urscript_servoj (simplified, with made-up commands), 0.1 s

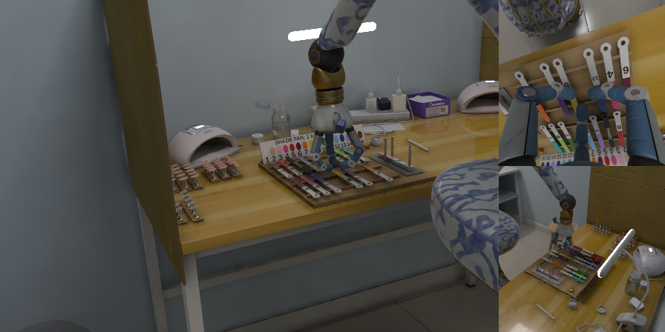R joints -40 36 -10 107 9 42 -24, 429 231 52, -7 -3 -100, 66 75 -7, 21, tips 0 -18 133, 16 10 133, -16 9 132. Torso joints 474. Base. Camera -647 690 477, 92 -22 -33, -26 -96 -8
servoj([-0.6949, 0.6310, -0.1768, 1.8592, 0.1646, 0.7386, -0.4227])
rq_move(218)
set_thumb([0.000, -0.018, 0.133])
set_index([0.016, 0.010, 0.133])
set_middle([-0.016, 0.009, 0.132])
set_torso([0.474])
set_base([0.000, 0.000, 0.0000])

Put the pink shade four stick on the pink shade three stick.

servoj([-0.7021, 0.6519, -0.0906, 1.8420, 0.0718, 0.6980, -0.6602])
rq_move(217)
set_index([0.015, 0.009, 0.132])
set_base([0.000, 0.000, -0.0001])
